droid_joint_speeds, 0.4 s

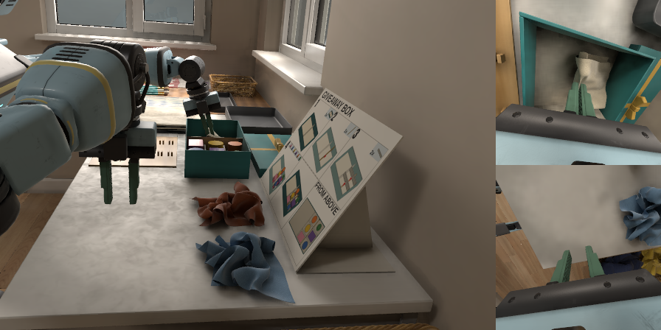R joints 132 43 -78 116 102 -102 -15, 454 -175 142, 0 0 -100, 100 0 0, 28. L joints 128 62 -91 76 87 -75 106, 637 483 58, 30 0 -96, 95 1 30, 3. Torso joints 266. Base. Camera 552 -815 444, 15 92 -35, 99 -14 7

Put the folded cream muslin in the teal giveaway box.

[0.00, 0.00, 0.00, 0.00, 0.00, 0.00, 0.00, 0.75, -0.07, 0.14, -0.01, 0.24, -0.04, 0.02, 0.10, 0.96, 0.000, 0.000, 0.000, 0.000]
